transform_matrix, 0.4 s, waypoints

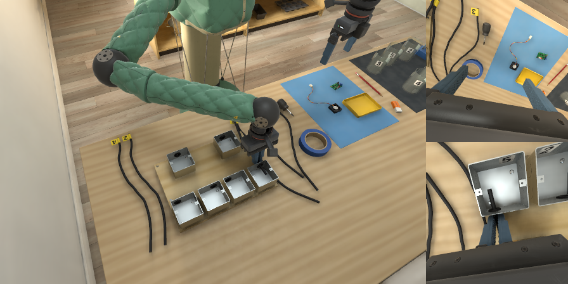R 832 -437 842, 15 -3 -99, -15 -99 0, 7. L 767 -87 1081, 0 0 -100, 0 100 0, 110. Camera 1070 -815 1539, -45 35 -82, 59 81 2
right matrix: 0.977 -0.148 0.151 0.832 -0.146 -0.989 -0.026 -0.437 0.154 0.003 -0.988 0.842; gripper: 0.007
left matrix: -1.000 -0.001 -0.002 0.767 -0.001 1.000 0.002 -0.087 0.002 0.002 -1.000 1.081; gripper: 0.110

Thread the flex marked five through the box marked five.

right matrix: 0.977 -0.148 0.152 0.833 -0.146 -0.989 -0.025 -0.437 0.154 0.003 -0.988 0.842; gripper: 0.022
left matrix: -1.000 0.000 -0.002 0.767 0.000 1.000 0.003 -0.087 0.002 0.003 -1.000 1.081
